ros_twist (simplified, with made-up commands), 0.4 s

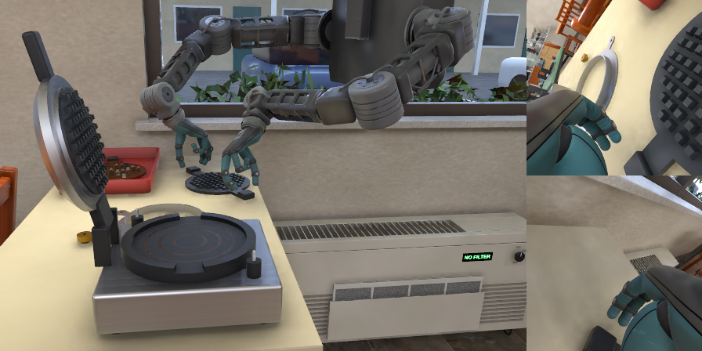R 496 -249 885, 0 6 -100, -100 -4 -1, 53, tips 15 13 124, 24 81 125, 6 81 125, -10 40 66. L 489 18 891, -2 43 -90, -100 -5 0, 53, tips 15 -13 124, 24 -81 125, 7 -81 126, -10 -40 66. Base. Camera 1111 970 1261, -56 -78 -29, -82 58 2

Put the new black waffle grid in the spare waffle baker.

right_twist: {linear: {x: -0.002, y: 0.000, z: -0.034}, angular: {x: 0.00, y: 0.00, z: 0.00}}
right_gripper: {position: 0.037}
right_thumb: {thumb_x: 0.000, thumb_y: 0.008, thumb_z: 0.000}
right_index: {index_x: 0.000, index_y: -0.012, index_z: 0.000}
right_middle: {middle_x: 0.000, middle_y: -0.012, middle_z: 0.000}
right_ring: {ring_x: 0.000, ring_y: 0.000, ring_z: 0.000}
left_twist: {linear: {x: -0.009, y: -0.004, z: -0.037}, angular: {x: 0.00, y: 0.00, z: 0.00}}
left_gripper: {position: 0.037}
left_thumb: {thumb_x: 0.000, thumb_y: -0.008, thumb_z: 0.000}
left_index: {index_x: 0.000, index_y: 0.012, index_z: 0.000}
left_middle: {middle_x: 0.000, middle_y: 0.015, middle_z: 0.000}
left_ring: {ring_x: 0.000, ring_y: 0.000, ring_z: 0.000}
cmd_vel: {linear: {x: 0.000, y: 0.000}, angular: {z: 0.000}}
